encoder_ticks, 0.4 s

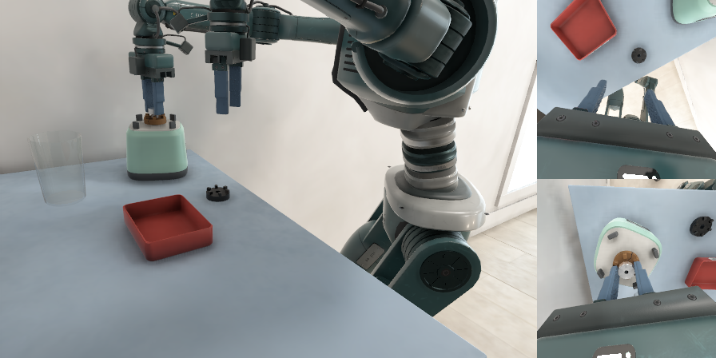R joints 92 4 -87 55 -91 94 -9, 565 -11 157, 0 0 -100, -86 51 0, 27. L joints 113 40 -99 123 -71 86 -99, 344 123 206, -1 0 -100, 0 -100 0, 67. Torso joints 420. Base. Camera 142 780 330, 17 -91 -37, -98 -20 4
3092,2091,1060,2669,1018,3117,1949,27,3338,2509,921,3451,1240,3027,917,67,420,0,0,2048

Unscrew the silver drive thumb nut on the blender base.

3093,2093,1061,2672,1022,3118,1455,0,3338,2509,921,3451,1240,3027,918,67,420,0,0,2048
